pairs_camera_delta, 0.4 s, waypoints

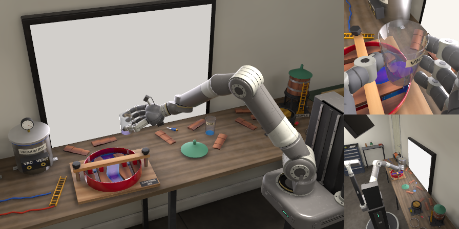R -200 42 1864, -91 33 27, 7 -52 85, 49, tips 0 -36 176, 30 35 178, 0 35 178, -30 31 178. Base. Camera 1226, 1 -86 -51

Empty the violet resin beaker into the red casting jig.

position x=+97 y=+4 z=-11 rotation rx=-0.4 ry=-6.0 rz=-3.7 grip=-15 thumb thumb_x=+0 thumb_y=+9 thumb_z=-2 index index_x=+0 index_y=-5 index_z=-1 middle middle_x=+0 middle_y=-6 middle_z=-1 ring ring_x=+0 ring_y=-3 ring_z=+0 | base forward=+0 left=+0 turn_left=+0.0
